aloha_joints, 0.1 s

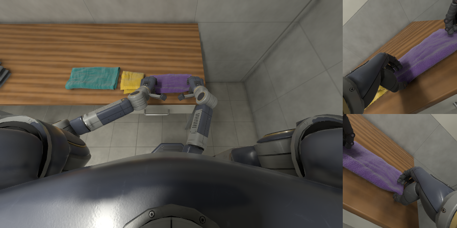R joints -97 32 112 102 4 -41 -37, 495 -108 829, 30 9 -95, 95 7 31, 37, tips 15 21 124, 21 73 126, 4 73 125, -12 73 121, -27 75 109. L joints 59 43 -115 101 -13 -52 76, 494 100 828, 30 -9 -95, -95 7 -31, 41, tips 14 -16 124, 21 -73 126, 4 -72 125, -13 -73 122, -28 -75 109. Torso joints 610. Base. Head 0 69. Camera 88 1 1445, 36 0 -93, 0 -100 0
[1.030, 0.746, -2.009, 1.768, -0.229, -0.914, 1.318, 0.43, 0.014, -0.016, 0.124, 0.021, -0.073, 0.126, 0.004, -0.072, 0.125, -0.013, -0.073, 0.122, -0.028, -0.075, 0.109, -1.698, 0.554, 1.959, 1.773, 0.063, -0.715, -0.641, 0.38, 0.015, 0.021, 0.124, 0.021, 0.073, 0.126, 0.004, 0.073, 0.125, -0.012, 0.073, 0.121, -0.027, 0.075, 0.109, 0.610, 0.000, 0.000, 0.000, -0.001, 1.201]

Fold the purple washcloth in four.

[1.026, 0.747, -2.003, 1.769, -0.225, -0.916, 1.316, 0.38, 0.014, -0.021, 0.124, 0.021, -0.072, 0.125, 0.004, -0.072, 0.125, -0.013, -0.073, 0.121, -0.028, -0.075, 0.109, -1.697, 0.555, 1.957, 1.778, 0.061, -0.720, -0.640, 0.39, 0.015, 0.021, 0.125, 0.021, 0.073, 0.126, 0.004, 0.073, 0.125, -0.012, 0.073, 0.121, -0.028, 0.075, 0.109, 0.610, 0.000, 0.000, 0.000, 0.000, 1.199]
